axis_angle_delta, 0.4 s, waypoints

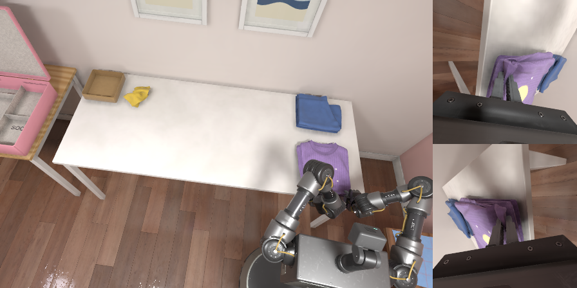R 500 -179 861, 66 6 -75, -75 -6 -66, 7. L 482 26 860, 66 6 -75, 75 7 66, 8. Base. Camera -160 505 2344, 48 6 -88, 20 -98 4

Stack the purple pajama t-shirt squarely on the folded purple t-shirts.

right position: 0.0 0.0 -0.2; rotation: -0.12 0.99 0.00 0.5; gripper: 3.0
left position: 0.0 0.1 -0.1; rotation: -0.08 1.00 0.00 0.5; gripper: 3.0
base: 0.0 0.0 0.0
